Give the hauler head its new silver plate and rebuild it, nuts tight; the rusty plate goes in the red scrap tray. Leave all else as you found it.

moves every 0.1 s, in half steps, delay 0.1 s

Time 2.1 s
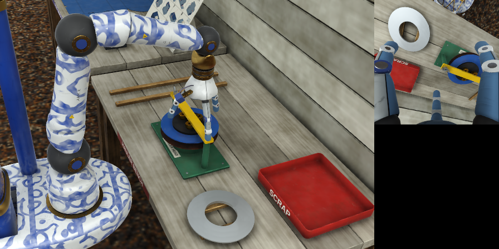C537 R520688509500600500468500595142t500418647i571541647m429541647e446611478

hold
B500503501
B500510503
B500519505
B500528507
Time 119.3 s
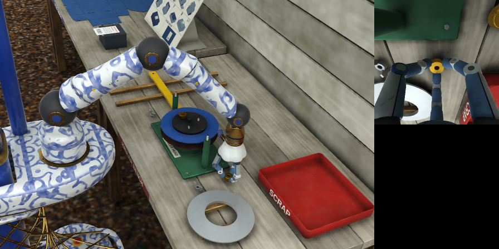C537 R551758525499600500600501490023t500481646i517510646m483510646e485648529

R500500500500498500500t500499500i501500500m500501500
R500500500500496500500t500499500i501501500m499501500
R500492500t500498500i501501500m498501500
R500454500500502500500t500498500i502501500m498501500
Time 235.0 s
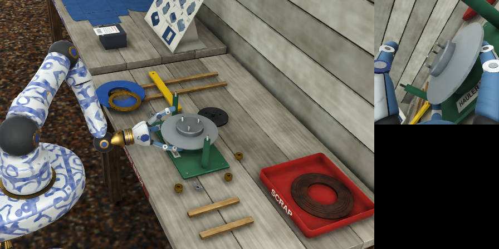C537 R500740563596489527511599503142t500418646i571541646m429541646e409674569

R401470482510508511500
R421450505536524523500
R446434533562538534500
R462432555572548541500
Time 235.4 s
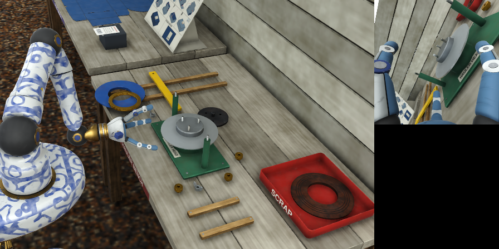C537 R480733560598495519502599513142t500418646i571541646m429541646e398659564

R467438569571550542500
R469444580564550544500
R467450588559548544500
R466456592555546544500
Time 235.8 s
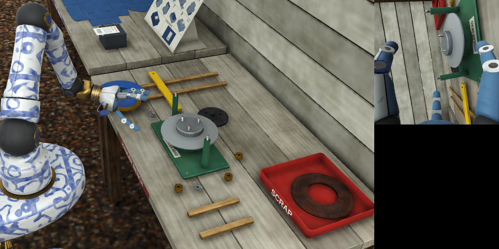C537 R472720575595529484488575566142t500418646i571541646m429541646e400631544

R465462589553546543500
R467476588553548543500
R469492585555550544500
R471512581555550544500
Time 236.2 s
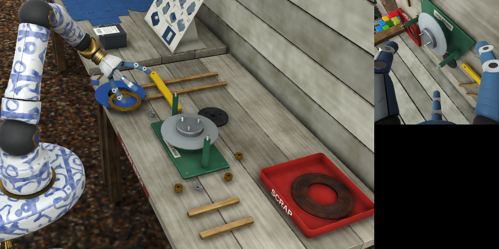C537 R464715591575560473496545589142t500418646i571541646m429541646e404631542

R473530576553550543500
R475548572550550546500
R478560569545550546500
R480566565541550546500
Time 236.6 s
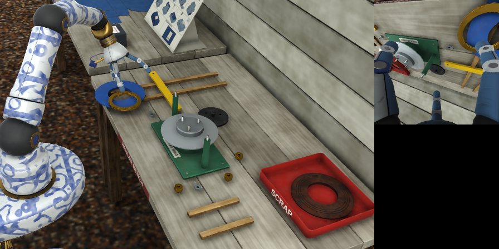C537 R457720608542589480522511597142t500418646i571541646m429541646e413636546

R480564559534548546500
R483554547526540540500
R487542534517530531500
R493526516508518517500
